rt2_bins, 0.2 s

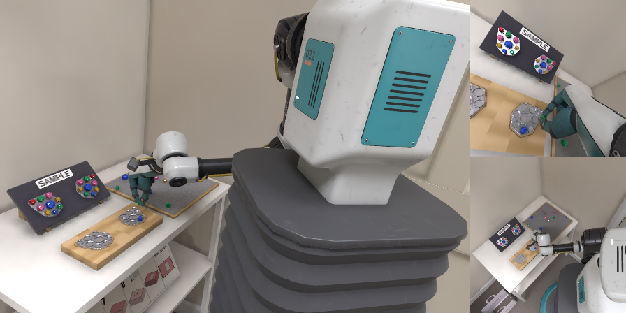R 309 -402 67, 0 0 -100, 59 -80 0, 1, tips 15 34 124, 17 56 126, 6 45 63, -10 43 56, -22 42 51. Base. Camera 316 467 591, -27 -88 -38, -96 23 15

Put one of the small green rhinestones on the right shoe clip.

0 135 150 127 128 129 145 255 128 128 128 128 128 128 128 128 128 128 128 128 128 128 128 128 128 128
